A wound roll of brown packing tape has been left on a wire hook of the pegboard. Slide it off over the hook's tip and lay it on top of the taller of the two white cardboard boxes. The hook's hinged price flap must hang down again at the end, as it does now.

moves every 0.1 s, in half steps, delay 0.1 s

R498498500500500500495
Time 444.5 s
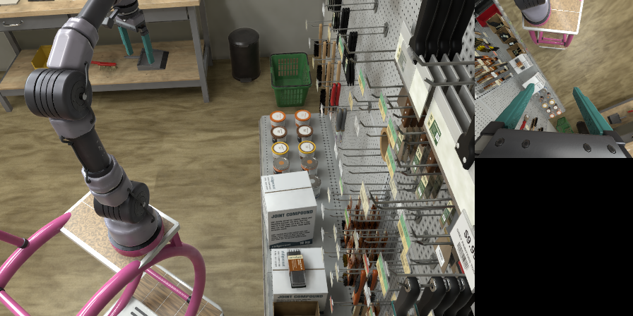C547 R418681524500600500419500558080e396639432

R504500499
R515504497500498498489
R534512494501496494500
R556520490504494493484
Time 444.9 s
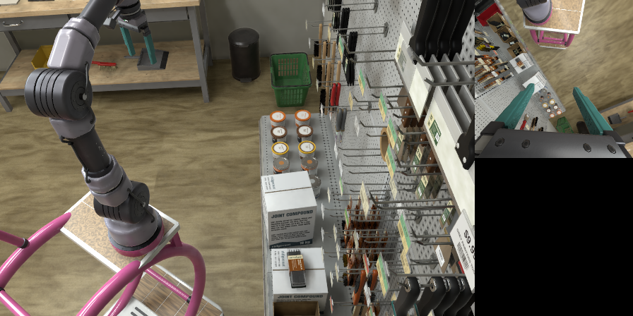C547 R421682524502600500418501557069e396639432

R575526487504490491500
R590532484505488489495
R600536484505488487500
R603536481505488487494
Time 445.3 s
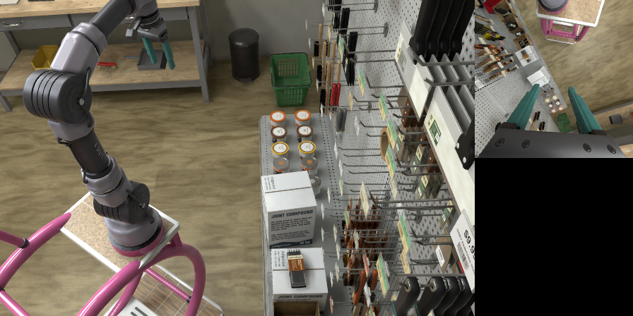C547 R440689521509600504414505550059e396640430

R603536479505488487500
R601536478506486485495
R601536478504486484500
R600536478504488484500
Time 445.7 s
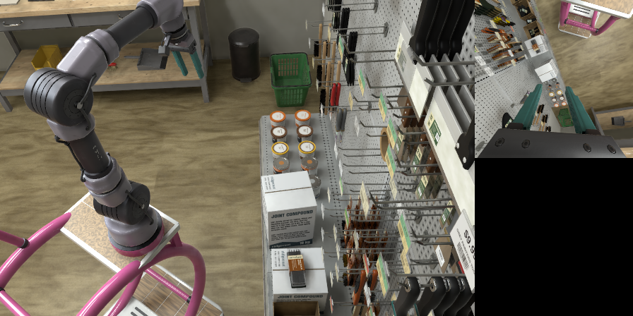C547 R465698516518598509410513541048e397639430

R600538476504488484500
R600538474506488483500
R600538474506488483500
R599536472504488482500
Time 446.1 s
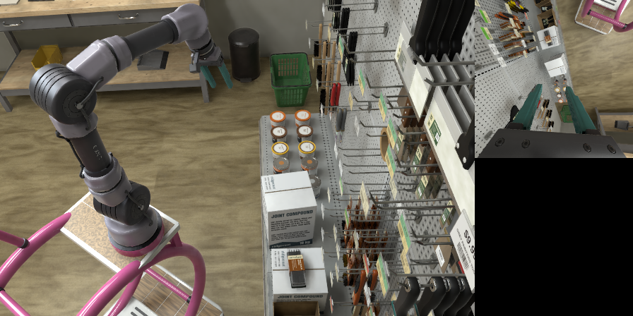C547 R484706512527595514408521534048e399639433

R597538471503490480500
R597538469503490478500
R597538469503490476500
R598540467502490476500
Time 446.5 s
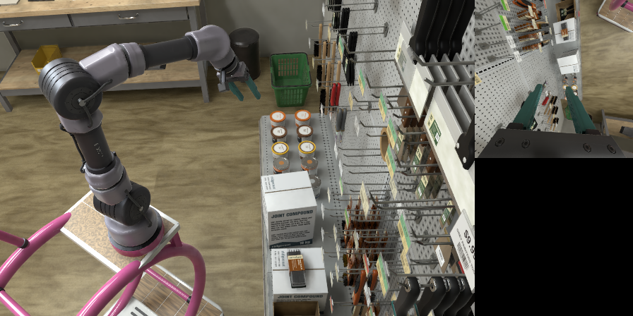C547 R508716504541589519410535527048e403639437

R596540465500492473500
R596540465499492471500
R595538462497494469500
R595538460497496469500
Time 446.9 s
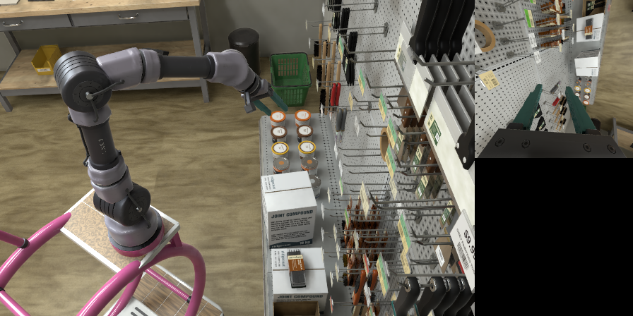C547 R526724498555581520417551522048e408639444

R596536459496498466500
R596536457494500466500
R595534454492502463500
R593534454492502463500
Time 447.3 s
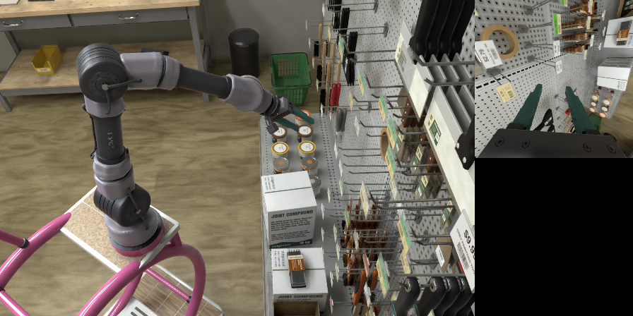C547 R547732488573567517431570519048e418642455

R590532459492502463500
R588532459492502463500e574534570
R582528464493502461500
R579524461493504461500
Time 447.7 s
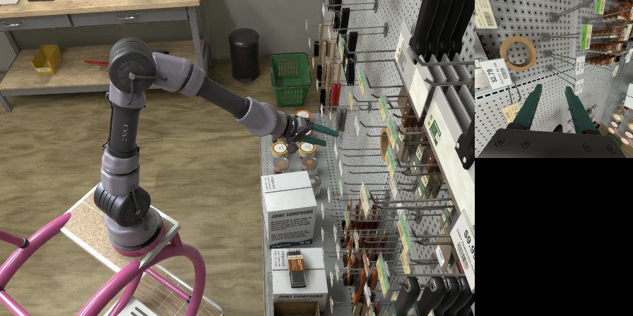C547 R568740479589543512455588514048e434648468

R572520465490504463500
R563514465488506464500
R557508466488508464500
R552502469488508464500
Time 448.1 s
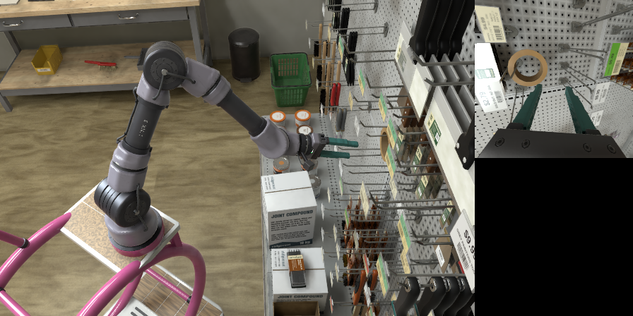C547 R580743472597523506476597509048e449661483

R544498469487508466500
R534498475488508473500
R523496481490508479500
R513498487495506485500
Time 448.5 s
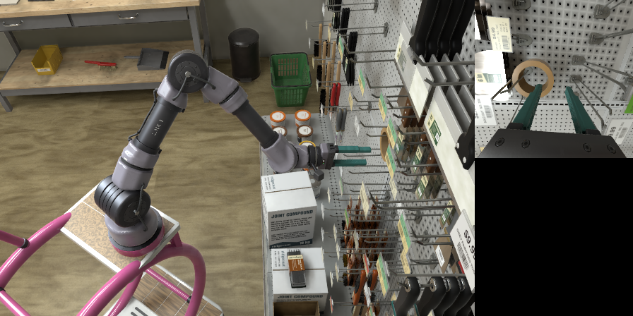C547 R589743466600503499497600500048e459673492

R506496493
hold
hold
hold
hold
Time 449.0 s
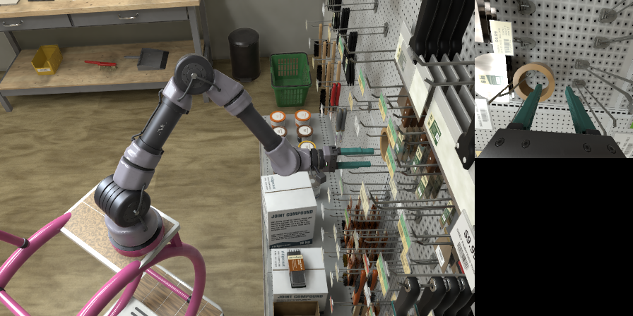C547 R590743466600501498499600501048e461675493

hold
hold
R494494501
hold
hold
R496496499
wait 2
R504494501499500498500
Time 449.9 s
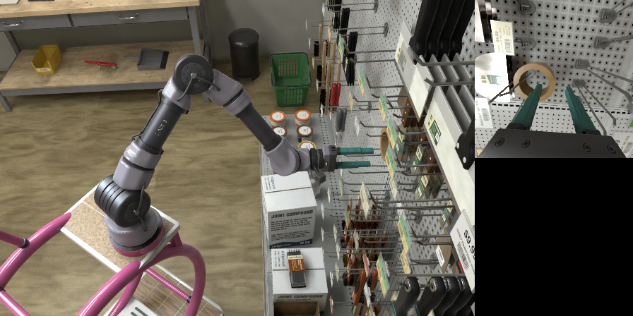C547 R589743466600501498499600501048e460675493

R516492504
R536492506
R552490506
R560492506500498500500
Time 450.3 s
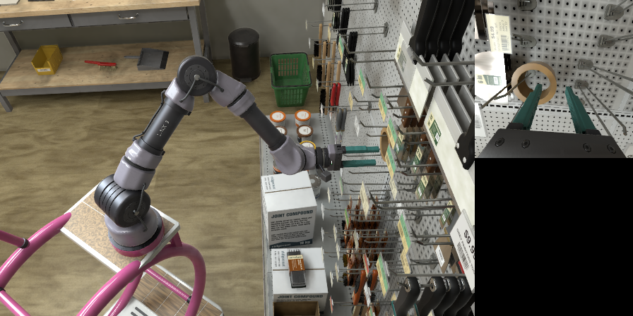C547 R599742467600500498500600500048e464678494

R561494504
R547494503
R528496502
R510494500
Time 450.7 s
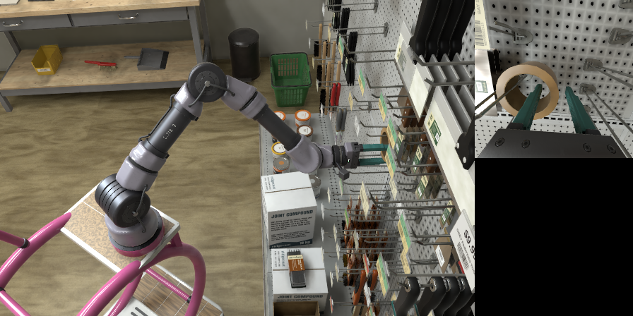C547 R608741468600500499500600500048e470683493

hold
hold
R496496499500500498460
R496496499500500498460
R498496500500500500460
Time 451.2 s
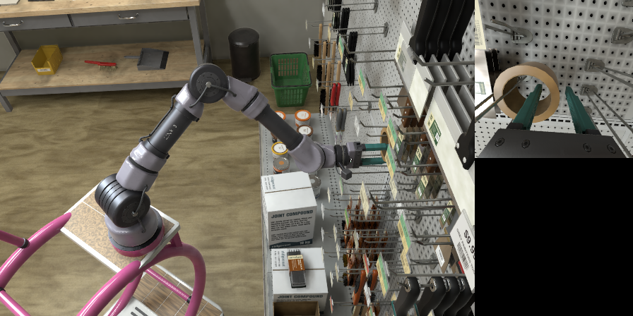C547 R608742468600499499501600500048e470684493

hold
R496496499
R496496499500500500476
hold
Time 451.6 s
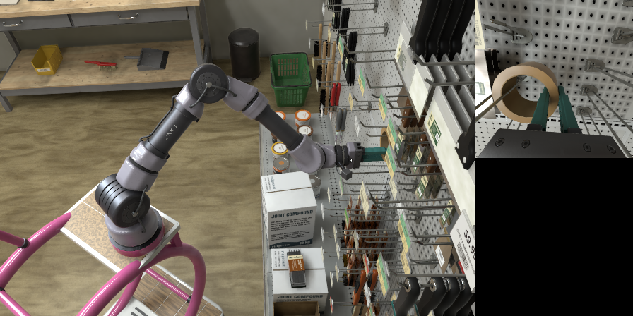C547 R608742468600500499500600500015e470684493

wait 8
R496494499
hold
hold
hold
R489490493500500500500
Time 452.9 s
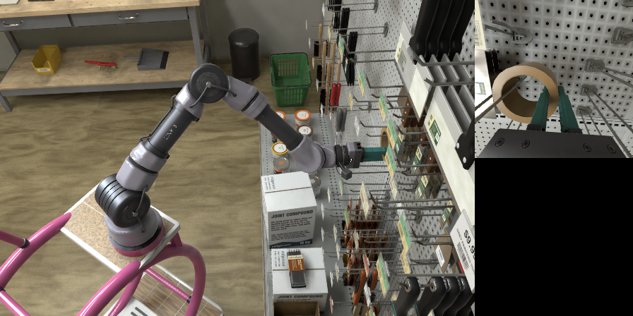C547 R608741467600500499500600500016e470683493

R479484485499500504500
R464478477500500508500
R451478474500500510500
R441482478500500510500
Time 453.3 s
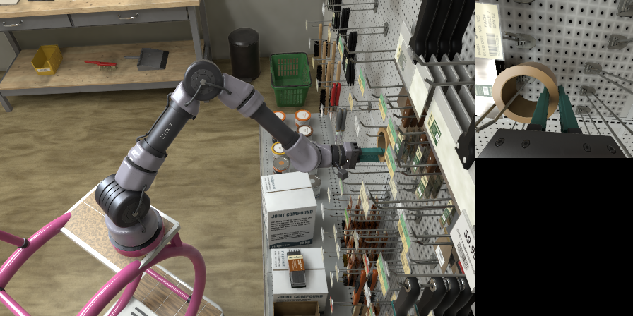C547 R600738463600506499494600499016e465676489

R442488486500500508500
R447490490
R453490491501502502500
R457488492
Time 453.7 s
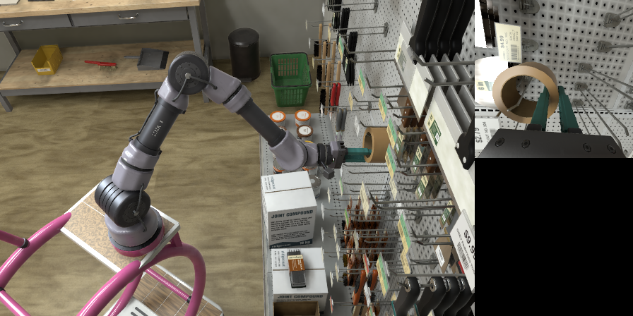C547 R590737463600510500490599498016e457668487

R457488492
R457492500502500500500
R457492500
R456492502500498502500
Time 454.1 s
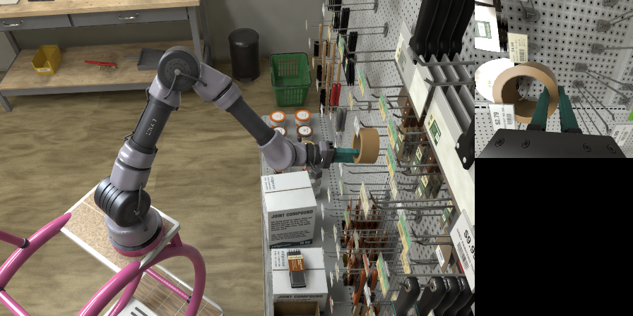C547 R583736462599510499490599500016e451664486

R456494504499498504500
R453498508502500511500
R445502516502500519500
R440500521502498527500
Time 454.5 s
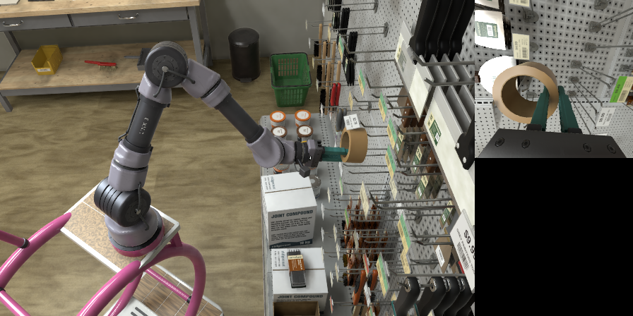C547 R573737464598518500482598500016e443657483

R437498524503498533500
R439492523504498538500
R443488524504498538500
R448482519504498538500
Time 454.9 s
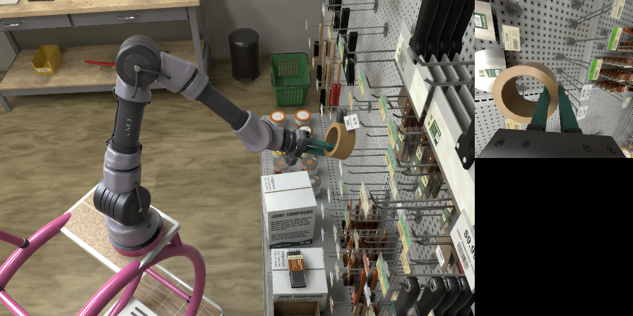C547 R561736469590543502457590502016e428648472

R452480520504498538500
R457474519502498537500
R461476518499500539500
R466476515499502539500
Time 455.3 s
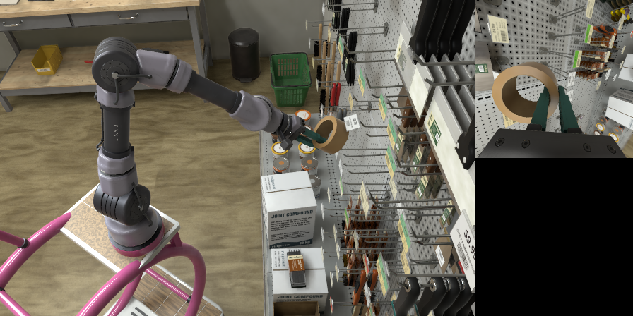C547 R552732473575566503433575502016e420643462

R468478513497502538500
R475482513496502534500
R481488512498502528500
R486492509497502520500
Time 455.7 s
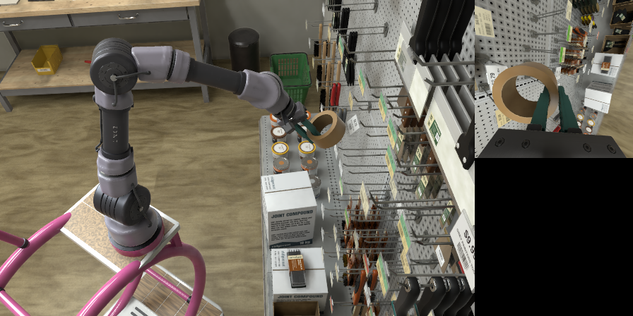C547 R547729476554584500416554502016e421643462

R488494506499502512500
R493494503499502506500
hold
R496496499500500500500
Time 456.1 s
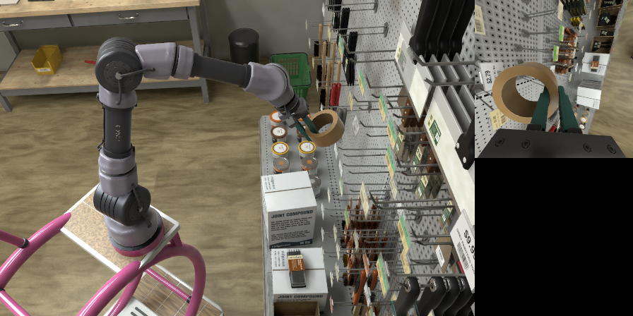C547 R547729476550587499413550502016e423644463

hold
hold
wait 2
R498498500
hold
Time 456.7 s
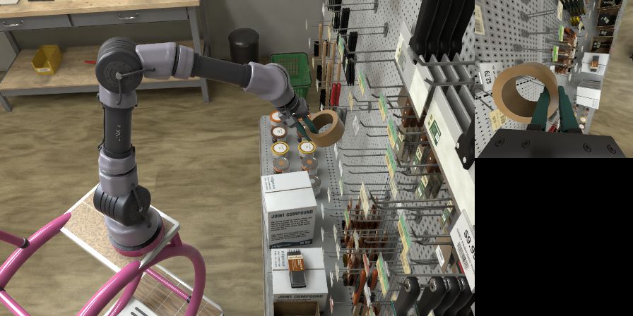C547 R547729476550587500413550502016e423644463

hold
hold
R498494500500500502500
R498490500501500504500
R502486500502498511500
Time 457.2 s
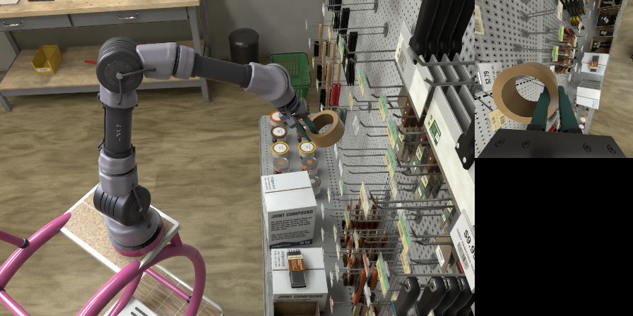C547 R547729476548588500412548502016e424644464

R506482499500498516500
R514482501500498518500
R520482501500500516500
R521486499500500510500
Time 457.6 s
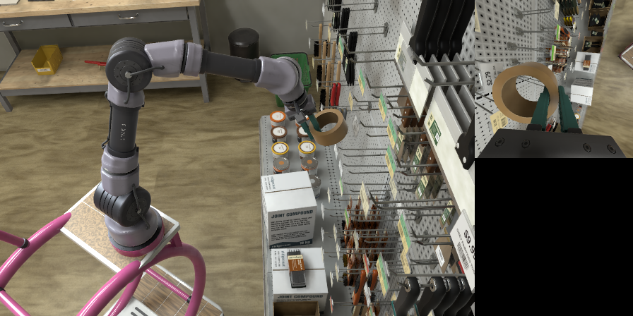C547 R550726476536593500407536502016e432648468

R519492498
R515494499500500500500
R513494499
R509496498
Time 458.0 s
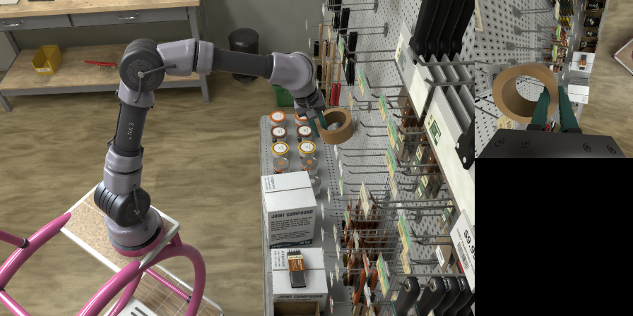C547 R553726476534594500406534502016e436650469

hold
R509496498
hold
R507496497
R500496498
R492500500
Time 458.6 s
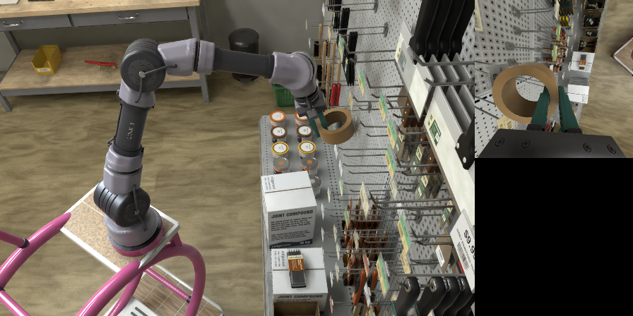C547 R553726476534594500406534501016e436649469

R483518512500498502500
R473540527498498508500e501508521
R467562544497496512500e508514535
R461578555497496514500
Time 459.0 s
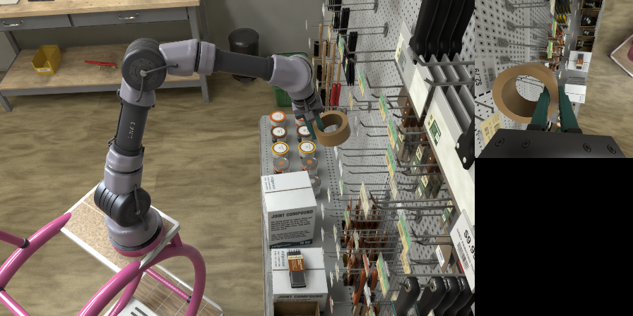C547 R549734482529596500404529499016e436651473

R460586558495496513500
R461588561495496513500
R463590561495496513500
R466590558495496513500
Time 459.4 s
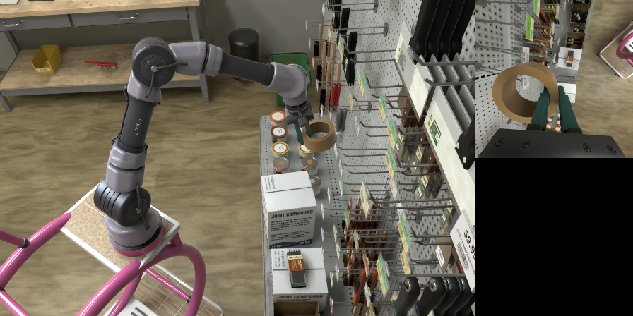C547 R541757496517598496402517495016e440656482

R470590559495494511500
R474592558495494511500e527544553
R477592556496496509500e528548558
R479594557496496507500e529550554
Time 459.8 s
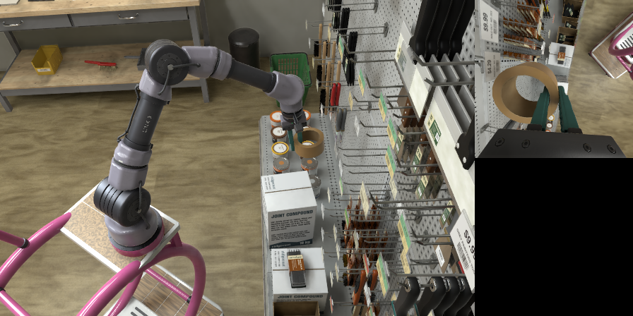C547 R536775506509599493401509492016e446665493

R481594555496496507500e529554552
R482596553496496507500e530558550
R484596552499496506500e528560549
R484596550499496504500
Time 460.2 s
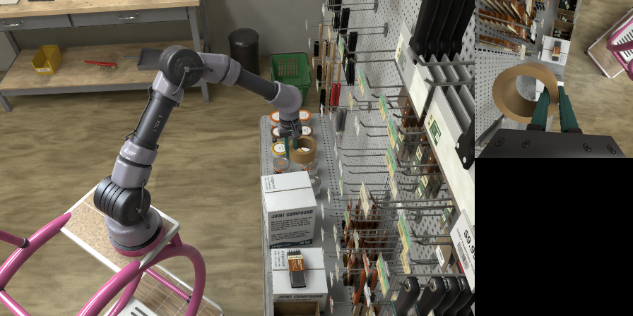C547 R533796518504600491401503489016e452678504

R484596550497494503500
R482598549497494503500
R485598548499496504500
R485598546499496504500
